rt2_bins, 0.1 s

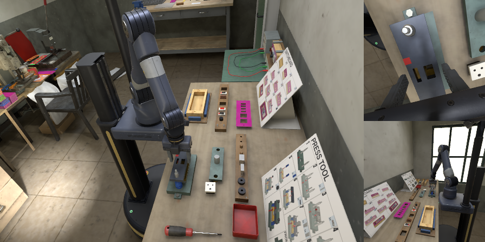R 266 -261 943, 0 0 -100, 100 0 0, 66. Base. Camera 481 -894 1680, -22 75 -62, 98 18 -12

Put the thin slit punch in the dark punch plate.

0 133 129 133 128 128 128 102 128 128 128
